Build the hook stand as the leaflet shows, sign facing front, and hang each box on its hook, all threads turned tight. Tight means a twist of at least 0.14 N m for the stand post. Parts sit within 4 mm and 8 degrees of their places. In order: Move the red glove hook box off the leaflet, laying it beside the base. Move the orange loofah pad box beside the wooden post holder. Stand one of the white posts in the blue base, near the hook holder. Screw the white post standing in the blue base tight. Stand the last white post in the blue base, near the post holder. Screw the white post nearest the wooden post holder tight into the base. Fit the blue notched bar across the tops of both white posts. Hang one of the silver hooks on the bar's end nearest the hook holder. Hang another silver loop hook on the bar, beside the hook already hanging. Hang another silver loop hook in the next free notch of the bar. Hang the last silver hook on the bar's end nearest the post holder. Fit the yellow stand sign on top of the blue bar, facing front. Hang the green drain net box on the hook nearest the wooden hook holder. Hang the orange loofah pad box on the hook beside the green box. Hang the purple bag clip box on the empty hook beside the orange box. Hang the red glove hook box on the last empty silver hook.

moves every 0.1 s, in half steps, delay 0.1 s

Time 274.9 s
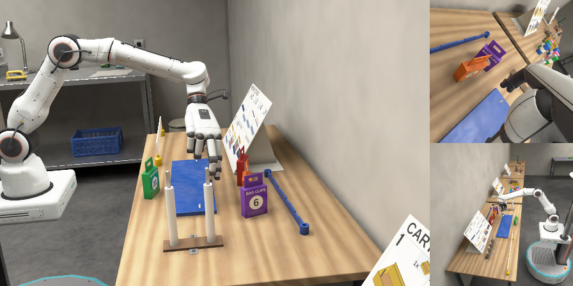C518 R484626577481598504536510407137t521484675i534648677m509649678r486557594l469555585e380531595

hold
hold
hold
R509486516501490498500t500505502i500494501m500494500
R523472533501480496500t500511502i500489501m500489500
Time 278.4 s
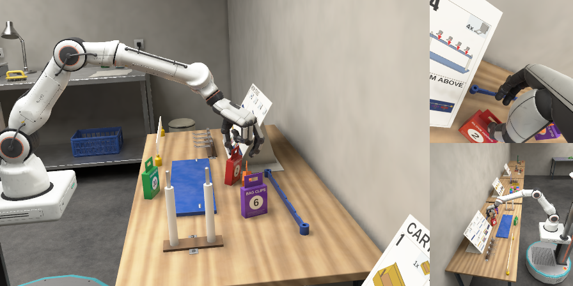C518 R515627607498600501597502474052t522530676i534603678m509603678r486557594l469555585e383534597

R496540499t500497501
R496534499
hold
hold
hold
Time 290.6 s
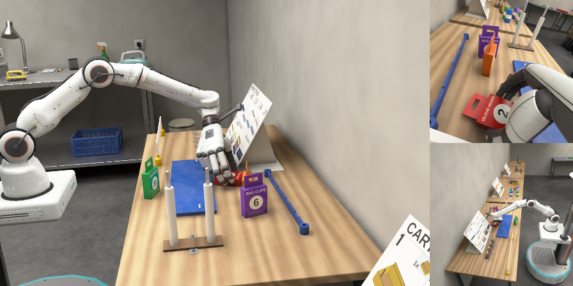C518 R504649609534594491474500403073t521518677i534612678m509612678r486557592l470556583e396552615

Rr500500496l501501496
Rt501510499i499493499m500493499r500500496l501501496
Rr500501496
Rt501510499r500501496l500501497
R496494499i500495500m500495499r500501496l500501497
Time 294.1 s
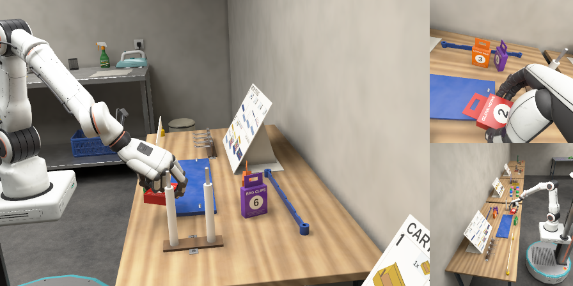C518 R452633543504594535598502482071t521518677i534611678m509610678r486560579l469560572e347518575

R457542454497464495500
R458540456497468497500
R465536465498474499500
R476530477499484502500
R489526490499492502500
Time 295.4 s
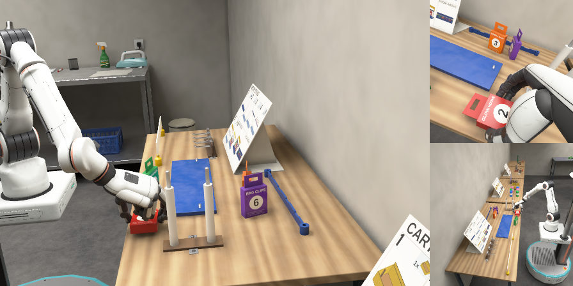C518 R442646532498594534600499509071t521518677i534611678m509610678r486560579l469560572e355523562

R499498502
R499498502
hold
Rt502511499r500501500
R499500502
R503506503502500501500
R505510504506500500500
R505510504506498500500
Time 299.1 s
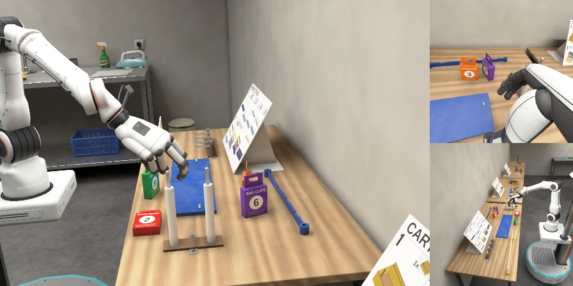C518 R460614548515591539585508449090t521511677i534622678m509622678r486557594l470555585e337515585

R539482522500532500500
R536486519499528497500
R536488519499528497500
R533492520499526496500
R533496520499526496500
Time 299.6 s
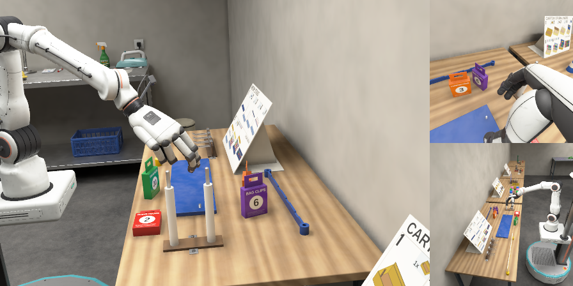C518 R470611552525591532568506427090t521511677i534622678m509622678r486557594l470555585e337515587

R534498518499526496500
R534498518500526494500
R532502517501524492500
R532504517499524491500
R534508518499526491500
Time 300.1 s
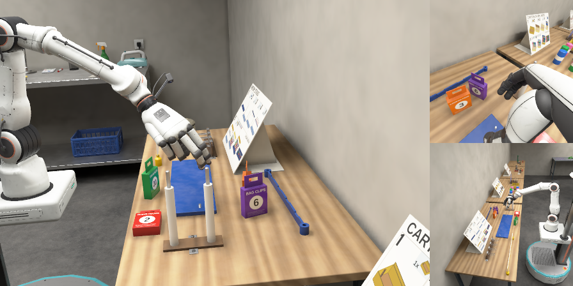C518 R480611557537590524550503413090t521511677i534622678m509622678r486557594l470555585e342515588

R536512519499528489500
R539516522500530487500
R544524526501532485500
R544530527501534485500
R545536530501536484500
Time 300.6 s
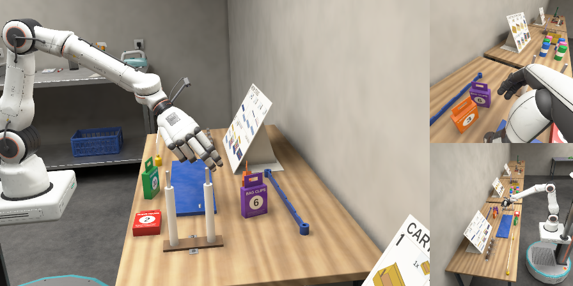C518 R492617562551585511523498403090t521511677i534622678m509622678r486557594l470555585e355518590

R544544532501534484500
R543550534503534486500
R540550532504530489500
R531544525503522492500
R523534514502514494500
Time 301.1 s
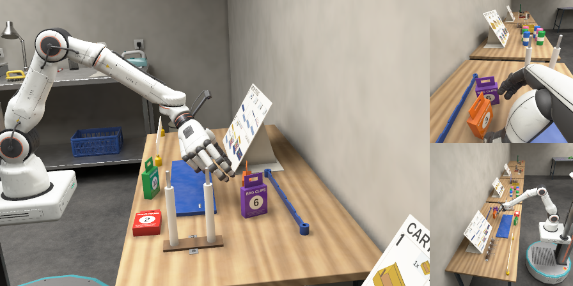C518 R503628569561579496496499400090t521511677i534622678m509622678r486557594l470555585e371525595

R516524503
R509512499
R503504497
hold
hold
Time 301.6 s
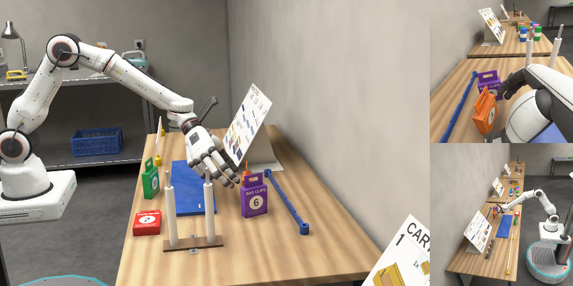C518 R506633570562578494492499400090t521511677i534622678m509622678r486557594l470555585e378530597

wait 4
R496498499
hold
hold
R501500498
R506514494501500503500
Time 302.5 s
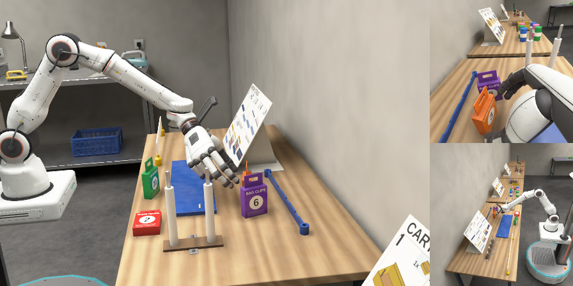C518 R506633570562578494492499400090t521511677i534622678m509622678r486557594l470555585e378530597

R515530488
R521540488
R525540494500500500500
R525534496
R525530496
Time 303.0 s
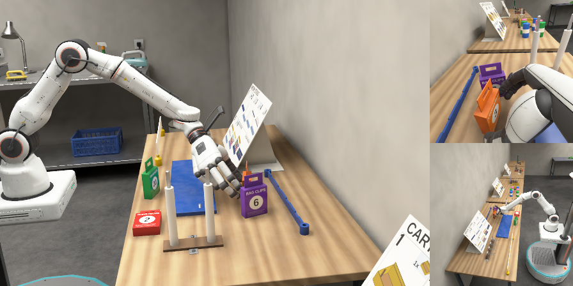C518 R512643568561579495492500400090t521511677i534622678m509622678r486557594l470555585e387536596

R520524496
R513518498
R506510500
hold
R498498499500500500500
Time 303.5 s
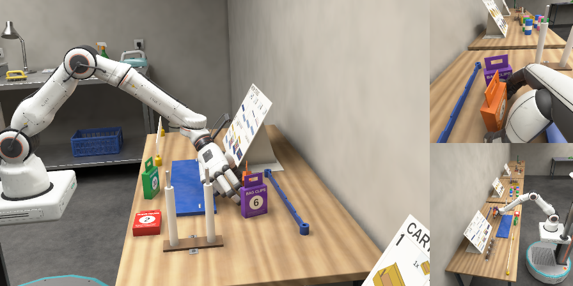C518 R515647568561579495492500400090t521511677i534622678m509622678r486557594l470555585e391540596

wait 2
Rt500503500i500498500m500497500
Rt500505500i500496500m500495500
Rt500505500i500496500
Rt500505500i500495500m500495500
Rt500504500i500495500m500495500
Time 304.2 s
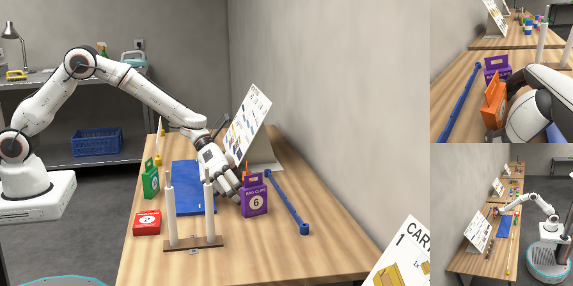C518 R515647568561579495491500400080t522516677i534617678m509617678r486557594l470555585e391540596

Rt500504500i500495500m500495500
Rt500504500i500495500m500495500
Rt500499500i500495500m499500500
Rt500501500i500499500m500499500
Rt500506500i500499500m500498500r500501498l500500499
Rt500511499i499498499m500495499r500500496l500500496
Rt500511499i499496499r500500496l501501496
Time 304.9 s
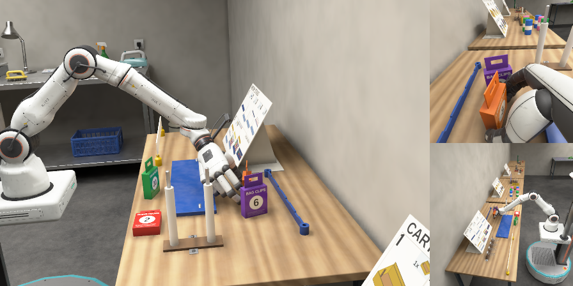C518 R515647568561579495491500400074t522517677i534612678m509612678r486557594l470555584e391540596

Rt500511499i499494499m500494498r500500496l501501496
Rm500493499r500500496l501501496
Ri500494500r500500496
Rm500494499r500501496l500501497
Rr500501496l500501497
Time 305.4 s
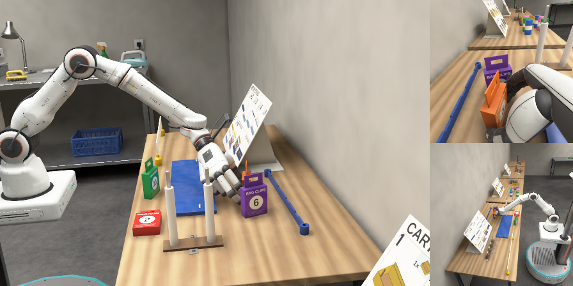C518 R515647568561579495491500400071t521520677i534612678m509611678r486557586l470557578e391540596

R496494501
R484470503r499501496l500501497
R467444504500498500500
R448424493502494501500
R436424478501490503500r500502498l500501498
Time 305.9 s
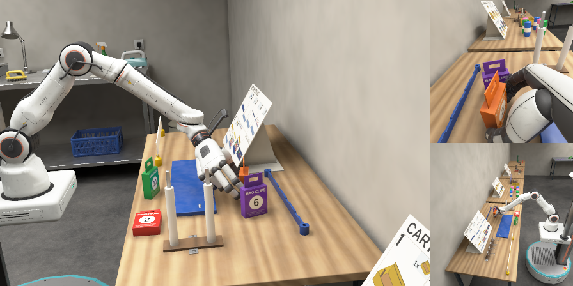C518 R511640568561579495493500400071t521519677i534611678m509611678r486558581l469559574e382533596

R429424467503486505500
R425428460504486508500
R423434453506486508500t501510499r499502499
R424436451506486508500
R424440451506486508500
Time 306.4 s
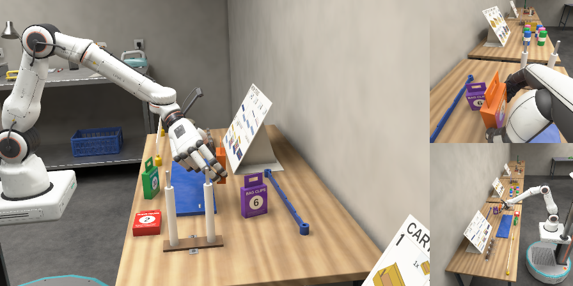C518 R491621559557582506505503400071t521519677i534611678m509611678r486560579l469560572e356518590

R422442448506486508500
R421446446506486508500
R420450443506486508500
R419454441504486506500
R417458438504486506500
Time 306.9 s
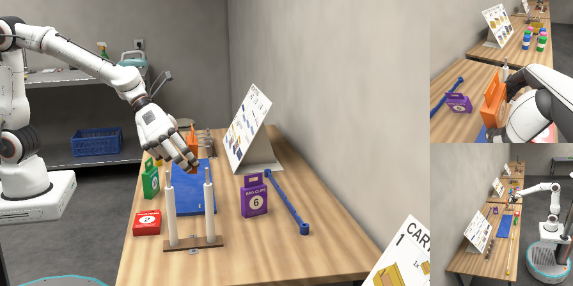C518 R470607545550585518519510402071t522519676i534611678m509611678r485561579l469560572e332514590

R417466438503488505500
R418474436501490503500
R418486430500490500500
R424496426498490499500
R432512420498492499500
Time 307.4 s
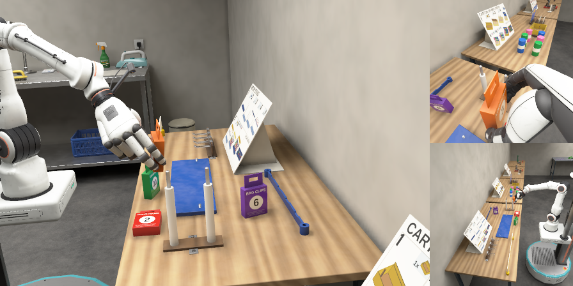C518 R451600530547584525528513405071t522519676i534611678m509611678r485561579l469560572e322514595

R446522416497494497500
R464538412496496494500
R480546409494496494500
R495556410494496494500
R506562413494498494500
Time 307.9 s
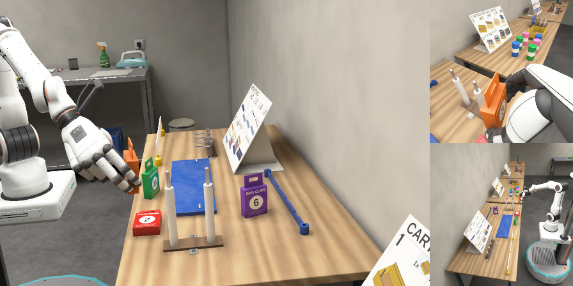C518 R439607507550582527535509407071t522519676i534611678m509611678r485561579l469560572e328514591

R514570422494498494500
R519576432494498494500
R520586441494500494500
R520590454494500494500
R514586471495500496500
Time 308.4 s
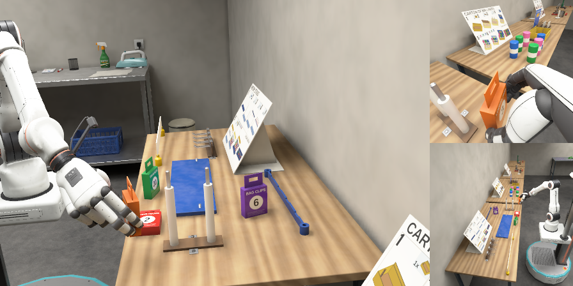C518 R443626486554580525539503408071t522519676i534611678m509611678r485561579l469560572e343518569

R509576486497500497500
R507554498
R505534504498500499500
R504514506
R501504504
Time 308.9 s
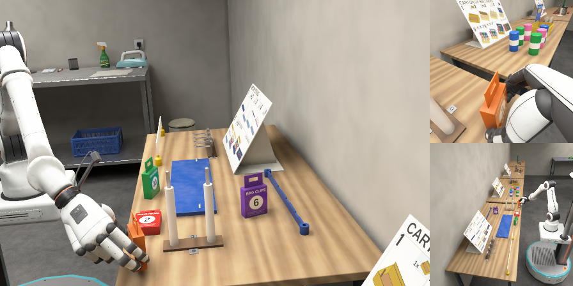C518 R445644481555580524539500408071t522519676i534611678m509611678r485561579l469560572e351525556

hold
hold
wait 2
R501498504
R503498505
hold
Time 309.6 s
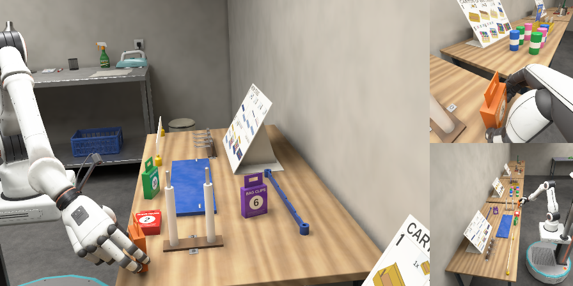C518 R445645481555580524539500408071t522519676i534611678m509611678r485561579l469560572e351524556

hold
hold
R499504502501500498500
R501508503503500497500
R502510501503500497500
R500510500
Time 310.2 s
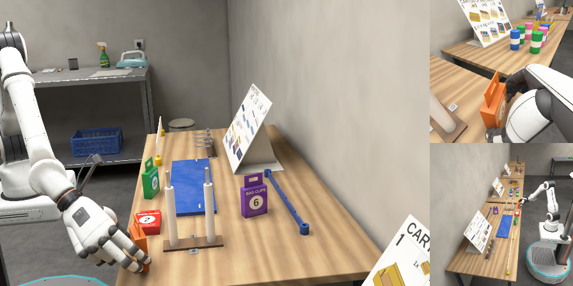C518 R446646481557579525539501408071t522519676i534611678m509611678r485561579l469560572e352525555

R499506502501500498500
R499500502
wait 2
Rt500506500i500498500m500498500
Rt499500500i500499500m500499500
Rt500499500i500501500m500501500
Rt500498500i500502500m500502500
Rt500498500i500503500m500502500
Rt500498500i500503500m500503500
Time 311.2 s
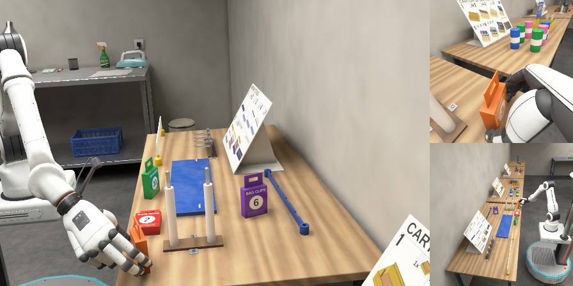C518 R446647481557578525539501408075t522517677i534613678m509613678r485561579l469560572e352526554

Rt500493500i500509500m500509500r500498505l501498505
Rt500494500l500498504
Rt500496500r500497510l501497508
Rl500499505
R488484498r500500505l501500505
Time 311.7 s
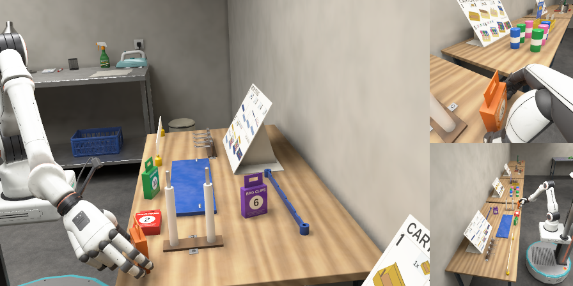C518 R446647481557578525539501408090t522511677i534622678m509622678r486558589l469556580e352526554

R472460490r500500503l501500502
R461444485r500500503l501500502
R461444485l500500502
R472458490r500499502l500500502
R486480497
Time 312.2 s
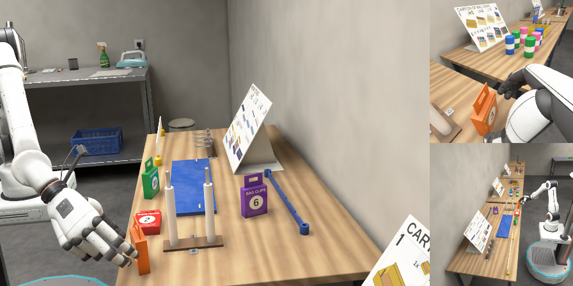C518 R438635478558578525539501408091t522510677i534622678m509622678r486557593l469557583e345522560

Rl501499501
Rl501499501
R500500500
hold
hold
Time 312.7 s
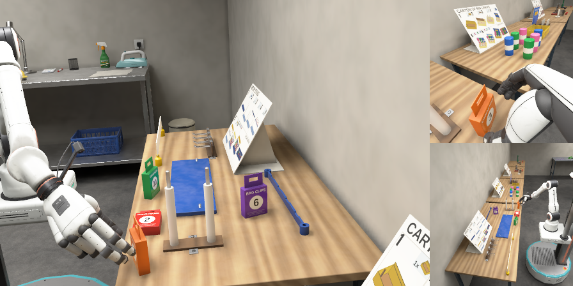C518 R438635478557578525539501408091t522510677i534622678m509622678r486557594l470555584e345522560

R500500500
hold
R498498499
hold
R499498502
R499494502t500503500i500498500m500497500
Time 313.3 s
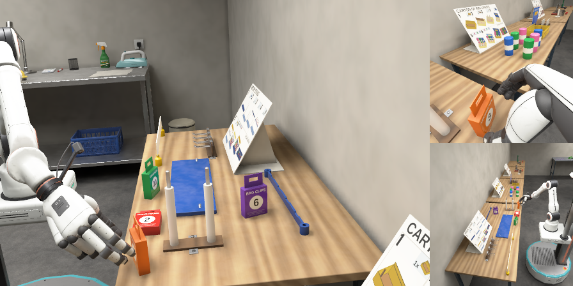C518 R438635477557578525539501408091t522510677i534622678m509622678r486557594l470555584e345522559

R490470499496496505500t500509500i500492500m500492500
R480438495491490508500t500512500i500488500m500488500
R485410501485484512500t500512500i500488500m500488500
R497398509482478515500t500510500i500488500m500488500
R511394517479476518500t500509500i500489500m500490500
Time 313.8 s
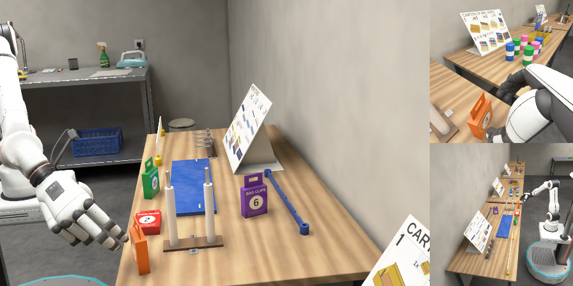C518 R435624477552582524545498411068t522522677i534611678m509611678r486557594l470555584e341519565

R519400519481476519500t500508500i500494500m500495500
R531404525481476519500t500501500
R542412533480474521500t501513498i499492499m499492498r500501497l500500498
R553426543482474521500t500502500i500498500m500498500r500501500l501500500
R564438549485476520500t500509499i499494499m500495499r500500499l500500499
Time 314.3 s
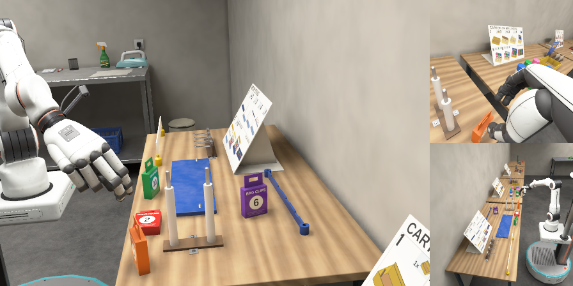C518 R441597483529594516567492426042t522535676i534598678m509598677r486557592l470556583e339516576

R571456558487476521500t499496501i500503500m500503501r500500502l500500501
R576474564486474523500l500500501
R576490564485476520500
R572498560485478518500
R555506548489482513500
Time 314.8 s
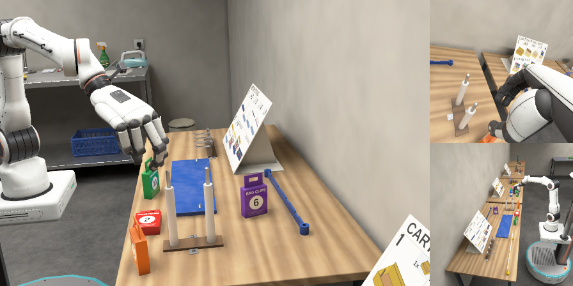C518 R457590497509599507581497442045t521534677i533599678m509600678r486557594l470555585e345517576

R535510533493486508500
R515516518497492503500
R504516506
R497512501
hold
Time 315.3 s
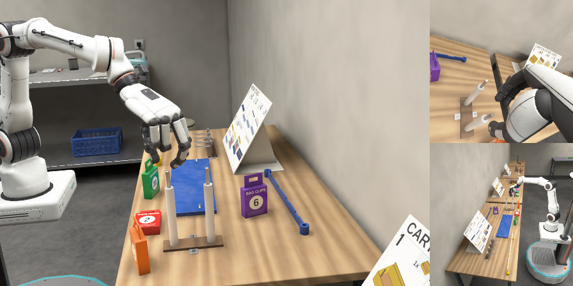C518 R466594505500600501587501451045t521533677i533600678m509600678r486557594l470555585e350518575

hold
hold
R498500499
hold
hold
hold
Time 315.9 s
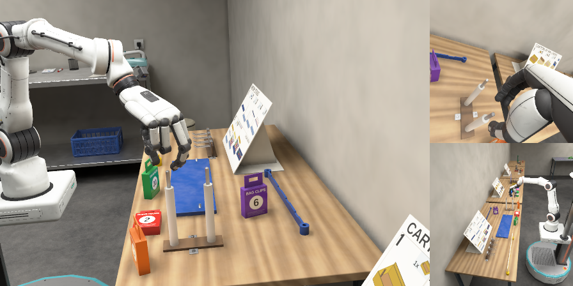C518 R466594504501600502587500451045t521533677i533600678m509600678r486557594l470555585e350518575

hold
R497522503t500505500i500496500m500495500
R496544505
R496560505t500504500i500496500
R497556503500500500500t500507499i500498500m500497499r500500499l500500499
R497552501t499500500m501500500r500499500l501500500
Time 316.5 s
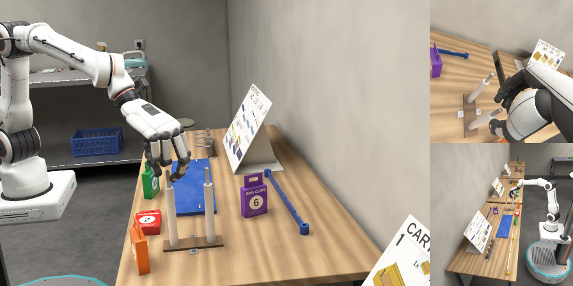C518 R465605505500600502587501451035t521539677i533595678m509595678r486557594l470555585e351519574

R499544502t500499500m500501500r500499500
R497534501r500500501
R497524501
R497514501
hold
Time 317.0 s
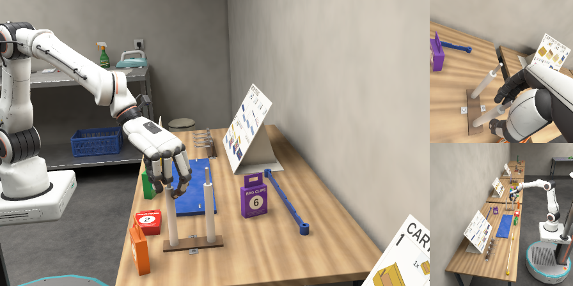C518 R465614505500600502587501451036t521538677i533595678m509596678r486557594l470555585e352519573

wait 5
R499496502
hold
hold
hold
Rt500505500i500496500m500495500
hold
